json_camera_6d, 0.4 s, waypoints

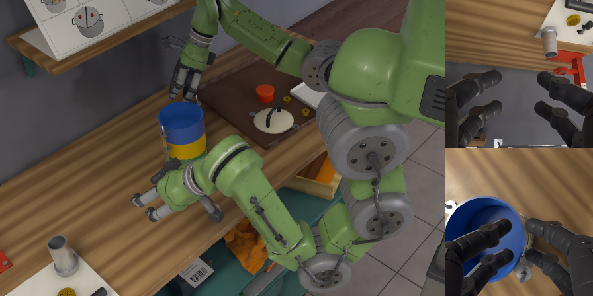R -113 -144 1370, -36 80 48, -12 -55 83, 13, tips 19 -15 146, 18 14 147, -18 15 146, -18 -14 147. L -131 90 991, -58 25 77, -54 59 -60, 35, tips 18 26 147, 18 -26 146, -18 -26 146, -18 26 146. Base. Camera 997, -6 -74 -67
{"right": {"position": [-0.113, -0.144, 1.370], "rotation": [-0.924, -0.244, -0.293, -0.117, -0.550, 0.827], "gripper": 0.013, "thumb": [0.019, -0.015, 0.146], "index": [0.018, 0.014, 0.147], "middle": [-0.018, 0.015, 0.146], "ring": [-0.018, -0.014, 0.147]}, "left": {"position": [-0.131, 0.090, 0.991], "rotation": [0.603, 0.770, 0.207, -0.543, 0.587, -0.600], "gripper": 0.035, "thumb": [0.018, 0.026, 0.147], "index": [0.018, -0.026, 0.146], "middle": [-0.018, -0.026, 0.146], "ring": [-0.018, 0.026, 0.146]}, "base": [0.000, 0.000, 0.000]}

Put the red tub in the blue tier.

{"right": {"position": [-0.100, -0.163, 1.370], "rotation": [-0.934, -0.238, -0.267, -0.097, -0.550, 0.829], "gripper": 0.042, "thumb": [0.019, -0.032, 0.146], "index": [0.018, 0.031, 0.147], "middle": [-0.018, 0.031, 0.146], "ring": [-0.018, -0.031, 0.147]}, "left": {"position": [-0.131, 0.090, 0.991], "rotation": [0.603, 0.770, 0.207, -0.543, 0.587, -0.601], "gripper": 0.036, "thumb": [0.018, 0.026, 0.147], "index": [0.018, -0.026, 0.147], "middle": [-0.018, -0.026, 0.147], "ring": [-0.018, 0.026, 0.147]}, "base": [0.000, 0.000, 0.000]}
